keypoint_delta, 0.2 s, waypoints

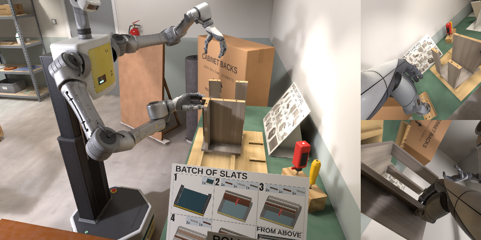R 96 500 1134, 94 1 -34, 34 -18 92, 10, tips 17 42 134, 24 68 135, 6 69 135, -12 68 131. L 174 324 1455, -17 98 4, -91 -17 38, 67, tips 12 -9 134, 25 -93 135, 7 -93 136, -12 -93 132. Base. Camera 1509, -1 45 89, 100 3 0

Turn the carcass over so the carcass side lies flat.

R501507515502497508496503491t504548469i497469486m500484493r500492497 L500499498499501501499501501t500501500i501501500m500500500r500500500 B500500500
